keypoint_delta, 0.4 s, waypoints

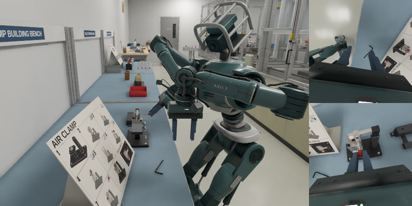R -12 374 1029, -71 70 -3, -5 0 100, 14. L 101 337 694, -1 100 0, -100 -1 -5, 50. Base. Camera 517, 0 30 95, 100 0 0

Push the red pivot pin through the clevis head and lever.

R492501498500501514502501487 L500500500 B500500500
